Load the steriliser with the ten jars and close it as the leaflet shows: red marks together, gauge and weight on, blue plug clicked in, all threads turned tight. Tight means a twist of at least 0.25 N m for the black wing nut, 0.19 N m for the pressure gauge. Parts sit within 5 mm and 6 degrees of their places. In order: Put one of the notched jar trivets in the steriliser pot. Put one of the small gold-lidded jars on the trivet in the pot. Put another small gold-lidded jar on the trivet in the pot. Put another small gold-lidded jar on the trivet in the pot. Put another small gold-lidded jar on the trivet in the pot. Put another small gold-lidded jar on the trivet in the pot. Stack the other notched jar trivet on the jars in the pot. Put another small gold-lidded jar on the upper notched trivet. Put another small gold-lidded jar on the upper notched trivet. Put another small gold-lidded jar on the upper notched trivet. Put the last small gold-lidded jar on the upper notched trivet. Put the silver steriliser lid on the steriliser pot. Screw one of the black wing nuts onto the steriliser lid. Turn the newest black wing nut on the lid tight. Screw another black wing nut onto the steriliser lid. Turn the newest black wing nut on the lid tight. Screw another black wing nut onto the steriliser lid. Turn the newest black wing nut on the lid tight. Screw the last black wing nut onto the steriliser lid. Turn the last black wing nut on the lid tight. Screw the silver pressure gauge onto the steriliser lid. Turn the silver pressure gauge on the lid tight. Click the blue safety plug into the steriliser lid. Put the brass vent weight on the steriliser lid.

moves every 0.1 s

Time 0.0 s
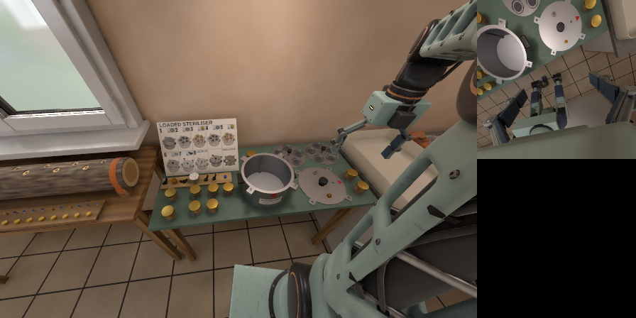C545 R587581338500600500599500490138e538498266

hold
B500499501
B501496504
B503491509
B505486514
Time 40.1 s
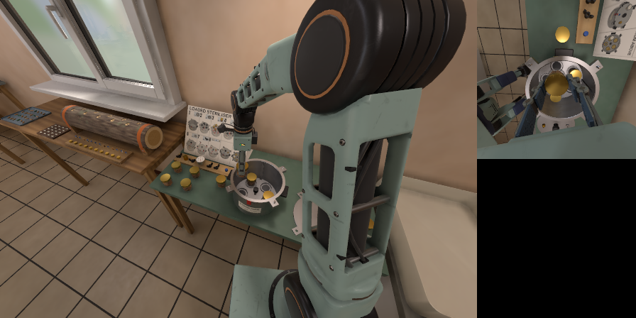C545 R499621362500600499506501600050e522505291

R501508499
hold
R499500500
hold
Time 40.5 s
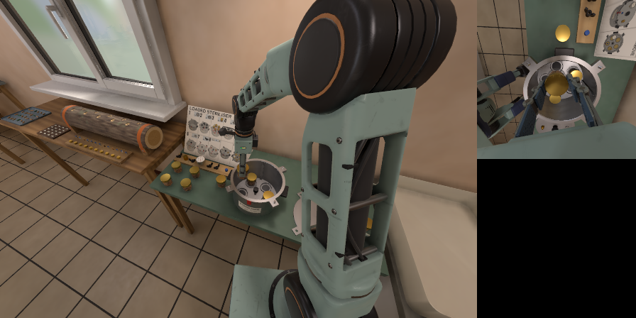C545 R500623362500600500505500600050e522506292

hold
hold
hold
R500510500
R500522500
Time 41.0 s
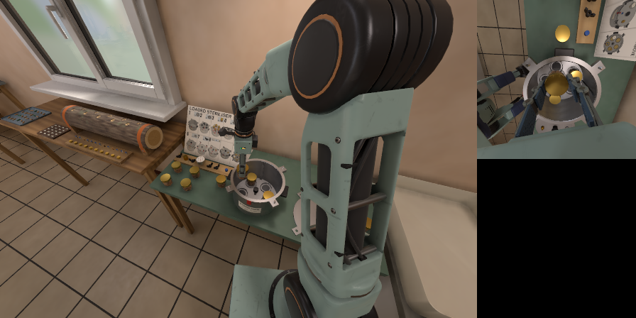C545 R500625362500600500505500600050e521506293

R499535501
R499544500
R499550500
R500549500
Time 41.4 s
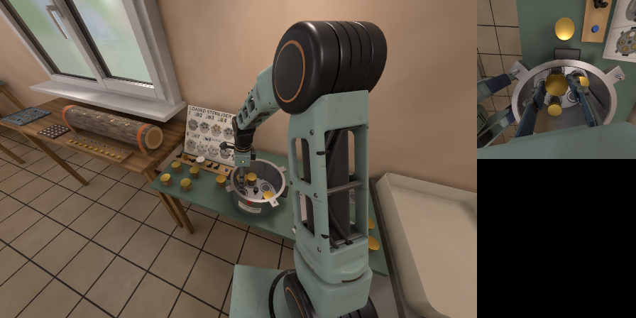C545 R499643362500600499505501600050e519512303

R500541499
R500531500
R500520500501500500500
R501511500
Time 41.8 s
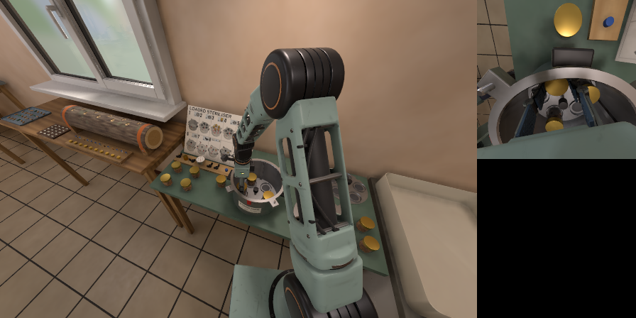C545 R499658362500600500505500600050e517519311

R501504500
hold
hold
R500500500500500500513
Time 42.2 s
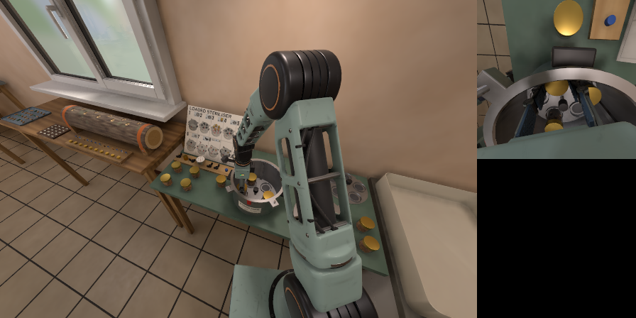C545 R499659362500600500505500600050e517520311

hold
hold
hold
hold
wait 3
